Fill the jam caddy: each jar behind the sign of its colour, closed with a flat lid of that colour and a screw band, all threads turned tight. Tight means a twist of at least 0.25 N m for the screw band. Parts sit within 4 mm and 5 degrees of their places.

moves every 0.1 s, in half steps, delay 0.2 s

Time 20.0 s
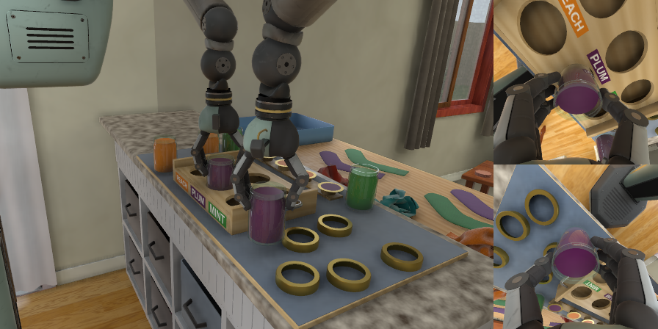C519 R514566403500600501403500524061t500460645i523531646m500538646r477531647e534465340 L490575460503600497600496493065t500544645i523469647m500461647r477469647e458467520

R495462589498506500500 L498472502t500508500i500487500m500492500r500486500
R494484601500506500500 L496448507500502500500t500513500i500484500m500490500r500482500
R494496603500508500500 L499428516500506500500t500512500i500485500m500489500r500484500e481446510
R494502603500508500500 L499426543500508500500t500508500i500489500e463442527
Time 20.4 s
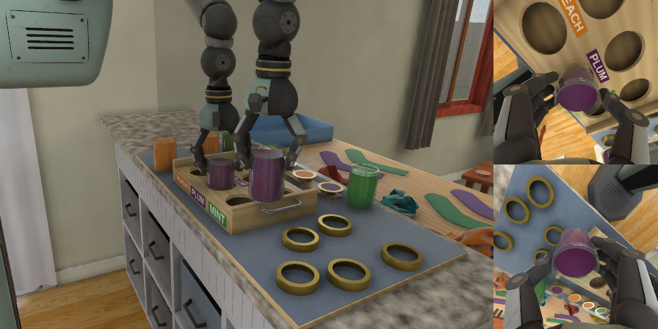C519 R514553420500600500404500529061t500460645i523531646m500538646r477531647e537455358 L490571460503600497600496493076t500549645i523460647m500455647r477459647e457463521

R494506601500508498500 L501438572500510500500t500503500m500496500
R492508603502508498500e493508599 L502466595502510500500t500499500
R494510603502508498500e487508595 L501490607502510500500t500498500
R496510602500506500500e481508596 L503502609500510502500
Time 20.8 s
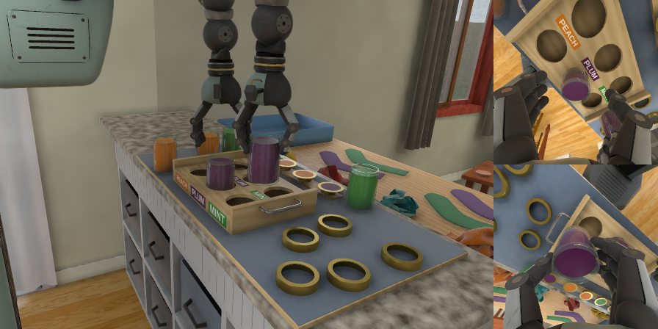C519 R513554442500600500406500535061t500460645i523531646m500538646r477531647e537455382 L491557472503600497599496486093t500557645i523447647m500446647r477447647e447453529

R495510599500506500500e475512595 L505504608500510500500
R493514587502508498500e477518579 L503506607502510500500
R495520569502508498500e478520565 L503504605502510500500
R497520542 L506502604502510500500
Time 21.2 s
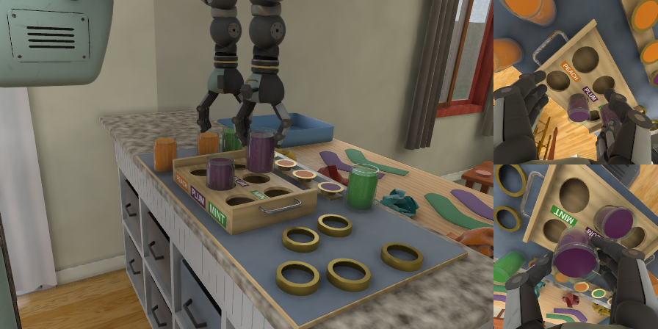C519 R512558464500600500409500540061t500460645i523531646m500538646r477531647e532458401 L492558496502600497598497479091t500555645i523447647m500446647r477447647e435453538

R498516520502504500500 L506504604502512500500
R499506504 L504504603504512501500
R500498498 L504506601504510501500
R499496496500500498500 L505514589502510498500e492522510
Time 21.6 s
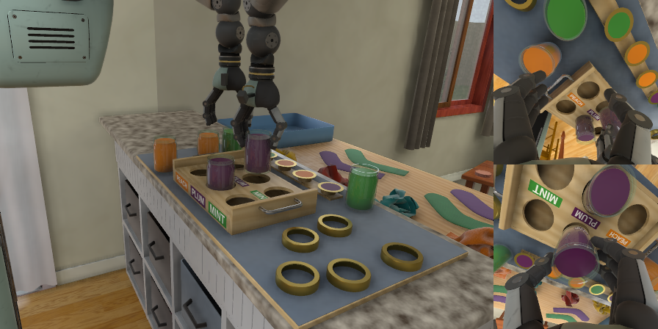C519 R511562473500600500410500544061t500460645i523531646m500538646r477531647e530461407 L493559520502600497596498471091t500555645i523447647m500446647r477447647e428453543

L503524572502510498500e498532510
L502526548502508500500
L501520523502506500500
L499510506
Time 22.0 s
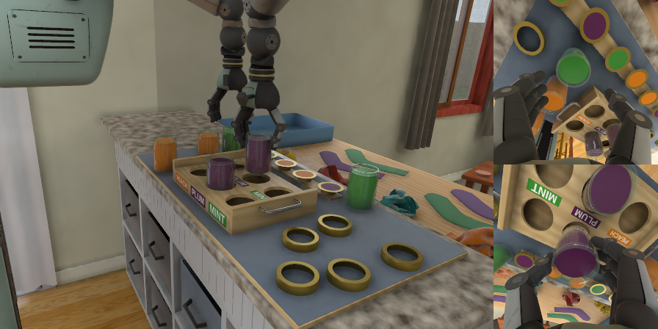C519 R511562473500600500410500544061t500460645i523531646m500538646r477531647e530461407 L494562537501600499593498464091t500555645i523447647m500446647r477447647e426457545

hold
hold
hold
hold
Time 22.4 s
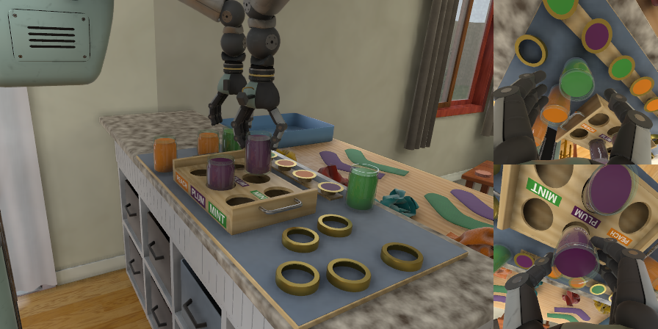C519 R511562473500600500410500544061t500460645i523531646m500538646r477531647e530461407 L494566541501600499592499462091t500555645i523447647m500446647r477447647e426459545

hold
R501496496 L501498494
R501496494 L502496492
hold
hold
